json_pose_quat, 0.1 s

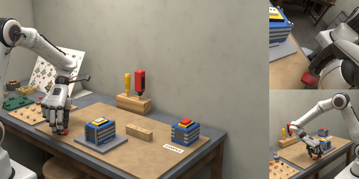R 447 64 843, -3 -2 -100, -89 -45 3, 40, tips 21 36 177, 34 97 178, 9 97 178, -14 57 94, -30 55 85. Base. Camera -407 -1050 1496, 73 59 -33, 62 -78 -2
{"arm": {"position": [0.447, 0.064, 0.843], "rotation": [0.016, 0.851, -0.526, -0.005], "gripper": 0.040, "thumb": [0.021, 0.036, 0.177], "index": [0.034, 0.097, 0.178], "middle": [0.009, 0.097, 0.178], "ring": [-0.014, 0.057, 0.094], "little": [-0.030, 0.055, 0.085]}, "base": [0.000, 0.000, 0.000]}

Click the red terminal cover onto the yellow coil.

{"arm": {"position": [0.447, 0.065, 0.835], "rotation": [0.016, 0.851, -0.525, -0.005]}}
